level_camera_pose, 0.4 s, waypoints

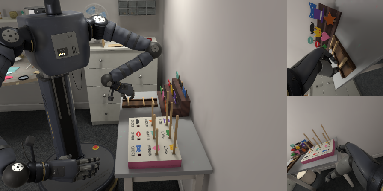R -231 593 642, 30 46 84, 95 -8 -29, 96, tips 15 -12 123, 21 106 124, 4 106 125, -13 107 122, -28 104 102. L -104 671 1260, -2 82 57, -100 0 -3, 3, tips 15 -34 124, 16 -59 125, 7 -44 74, -10 -40 66, -21 -39 60. Base. Camera 719, 0 46 89, 100 1 0
R442648410530546584595492471096t500500500i500500500m500500500r500500500l500500500 L474668565498582557400500497003t500500500i500500500m500500500r500500500l500500500 B500500500

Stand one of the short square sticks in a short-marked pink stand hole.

R442648411 L474672565496582557400500493003i499500500
